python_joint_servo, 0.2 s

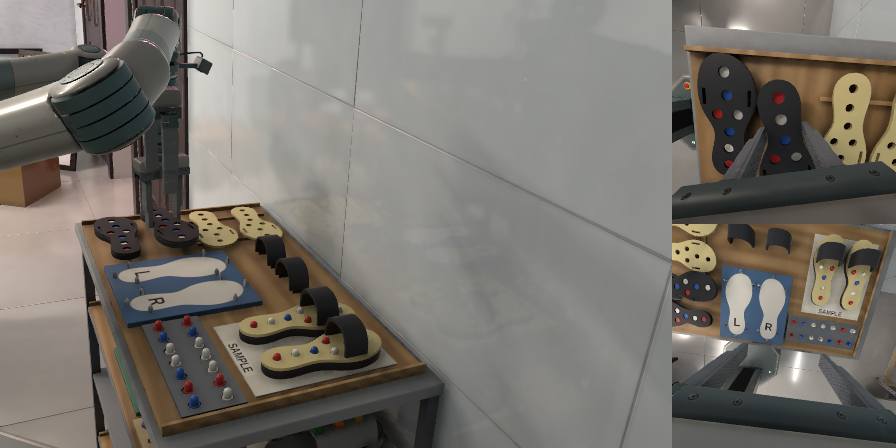R joints 123 53 -95 123 -62 97 -110, 452 -262 318, 0 0 -100, 0 -100 0, 128. L joints 94 36 -104 112 -92 78 -2, 553 155 54, 0 1 -100, 98 21 0, 63. Torso joints 654. Base. Camera 173 -1457 726, 44 81 -38, 89 -45 7
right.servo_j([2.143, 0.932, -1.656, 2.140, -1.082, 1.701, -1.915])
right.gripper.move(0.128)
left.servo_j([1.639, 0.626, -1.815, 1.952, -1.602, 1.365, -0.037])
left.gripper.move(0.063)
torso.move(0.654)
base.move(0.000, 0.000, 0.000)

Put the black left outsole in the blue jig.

right.servo_j([2.145, 0.932, -1.656, 2.138, -1.080, 1.703, -1.916])
left.servo_j([1.657, 0.573, -1.814, 1.964, -1.580, 1.358, 0.215])
left.gripper.move(0.053)
torso.move(0.652)
